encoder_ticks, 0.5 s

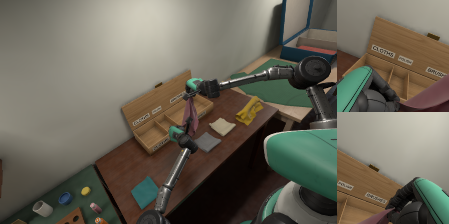R joints 142 32 -121 98 64 -69 86, 634 -146 1171, 40 -12 -91, 87 -27 42, 0, tips 14 46 122, 21 55 125, 4 53 124, -12 50 122, -28 52 109. L joints 80 29 -78 99 20 -58 132, 630 -55 1005, 41 -72 -56, -87 -49 -1, 0, tips 12 -40 125, 18 -50 125, 4 -48 126, -12 -47 122, -27 -49 110. Torso joints 236. Base. Camera 97 329 1692, 65 -40 -65, -62 -77 -15
3668,2416,675,3159,2774,1262,3032,0,14,46,122,21,55,125,4,53,124,-12,50,122,-28,52,109,2957,2374,1158,3179,2280,1391,3548,0,12,-40,125,18,-50,125,4,-48,126,-12,-47,122,-27,-49,110,236,0,0,2048

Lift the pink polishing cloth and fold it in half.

3654,2524,691,3196,2791,1440,2848,0,18,60,116,20,44,121,4,50,123,-12,50,122,-28,52,109,3051,2465,1122,3136,2598,1579,3198,0,17,-65,115,19,-37,120,5,-42,122,-12,-47,122,-27,-49,110,236,0,0,2048
